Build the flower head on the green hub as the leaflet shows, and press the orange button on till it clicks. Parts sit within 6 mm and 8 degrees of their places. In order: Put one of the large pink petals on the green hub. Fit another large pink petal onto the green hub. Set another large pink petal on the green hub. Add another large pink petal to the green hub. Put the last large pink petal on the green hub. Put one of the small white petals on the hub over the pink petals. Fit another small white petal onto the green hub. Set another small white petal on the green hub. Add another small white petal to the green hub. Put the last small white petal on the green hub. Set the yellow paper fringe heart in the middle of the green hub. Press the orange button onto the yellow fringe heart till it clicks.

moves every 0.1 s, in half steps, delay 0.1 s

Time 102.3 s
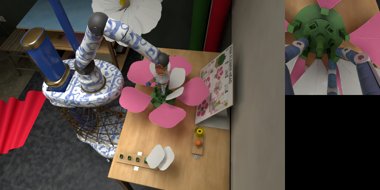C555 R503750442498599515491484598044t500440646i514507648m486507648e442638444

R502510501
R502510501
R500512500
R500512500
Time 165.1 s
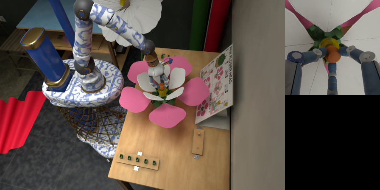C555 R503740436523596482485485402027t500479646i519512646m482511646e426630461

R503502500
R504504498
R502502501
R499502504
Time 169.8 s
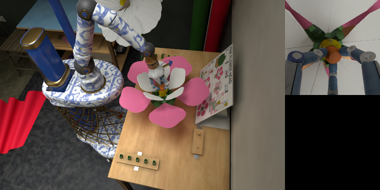C555 R503744436523595482485485402026t500481645i519512646m483511646e429631462

R500502500
R500500500
R500498500
hold
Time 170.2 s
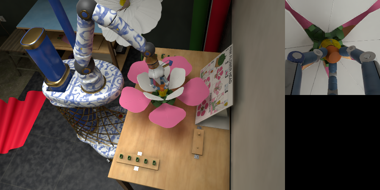C555 R503744436522596482485485402026t500480645i519512646m482511646e429631462

hold
hold
R498496499
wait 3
R500498500t500512495i484490492m516491491
R500500500499500502500t500501500i499500500m501500500
Rt500499500i501500500m499500500
Rt500499500i501501500m499501500
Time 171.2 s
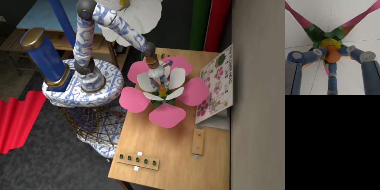C555 R503744436522596481485484402029t500478646i520513646m481511647e429631462

Rt500498499i501501499m499501499
R500500500t500498499i502501499m498501499
R500490500t500490500i508504500m491505500
R500476500t500485501i513507501m487507501
R498464499t500481501i516509501m484509501
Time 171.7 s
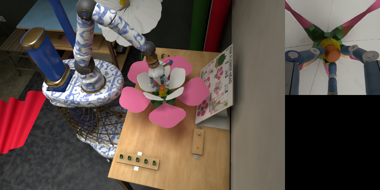C555 R503741436522596481485484402046t500469646i527516646m473515646e427631461

R498456499501500498500t500481501i517509500m483510500
R500438500504500495500t500485501i514508500m485508500
R500420500505500491500i509505500
R498408499506498487500m495503500
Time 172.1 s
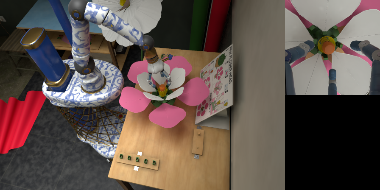C555 R503728436526595484485487402086t500449647i544526647m456525647e418628458

R500402497508498484500t500498500
R500402497510498485500
R500410497509498486500
R501428498506498490500
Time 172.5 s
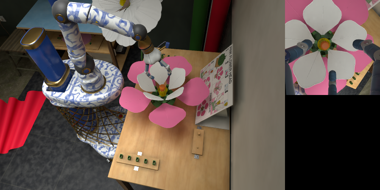C555 R503707435537592490485496401089t500447647i546526647m454526647e403626453

R501448498
R501474498
hold
R500500500
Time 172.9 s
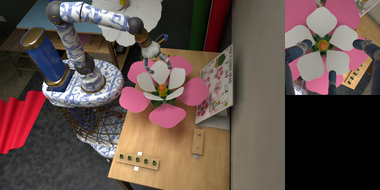C555 R503700435539592492486497401089t500447647i546526647m454526647e400626452

hold
hold
hold
hold
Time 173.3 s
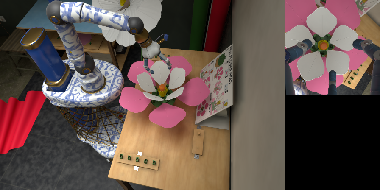C555 R503700435539592492486497401089t500447647i546526647m454526647e401626452

hold
hold
